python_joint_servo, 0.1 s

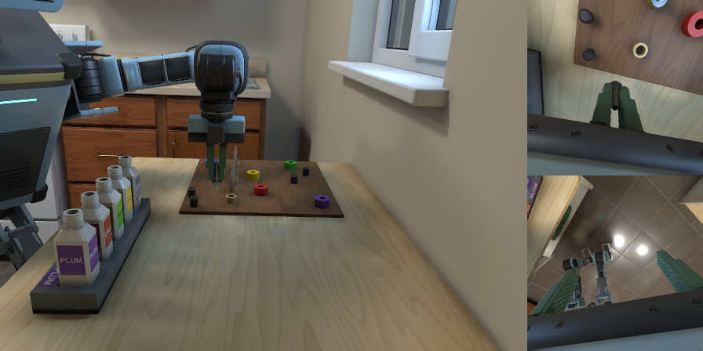R joints 153 62 -78 124 -56 112 -110, 358 -279 1041, 0 0 -100, 0 -100 0, 110. L joints 139 56 -100 109 99 -90 3, 497 287 874, -1 0 -100, 76 65 0, 10. Torso joints 294. Base. Camera 1062 -317 1153, -56 76 -32, 80 60 4
right.servo_j([2.663, 1.087, -1.362, 2.166, -0.982, 1.948, -1.922])
right.gripper.move(0.110)
left.servo_j([2.435, 0.976, -1.748, 1.902, 1.728, -1.571, 0.044])
left.gripper.move(0.010)
torso.move(0.294)
base.move(0.000, 0.000, 0.000)

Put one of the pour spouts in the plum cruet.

right.servo_j([2.666, 1.087, -1.360, 2.164, -0.980, 1.950, -1.922])
left.servo_j([2.453, 0.824, -1.724, 1.856, 1.777, -1.576, 0.150])
left.gripper.move(0.000)
torso.move(0.293)
